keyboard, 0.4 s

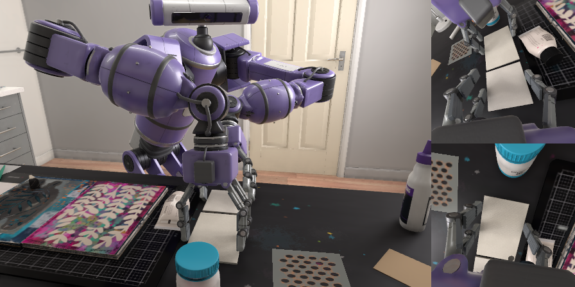R -12 363 500, 1 97 -25, -98 6 21, 98. L 16 354 651, -5 60 -80, -96 20 21, 97. Camera 381, -1 34 94, 100 2 0

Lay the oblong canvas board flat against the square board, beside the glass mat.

R> d1 r1 w5 e1 x5 L> x4
